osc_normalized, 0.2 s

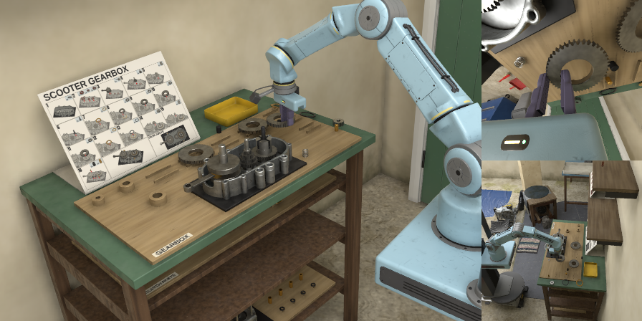R 660 -84 99, 1 1 -100, 96 -27 1, 20. Camera -304 1112 847, 60 -62 -50, -75 -66 -8

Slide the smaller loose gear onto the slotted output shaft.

[-0.044, 0.104, 0.258, -0.007, 0.012, 0.116, 0.72]
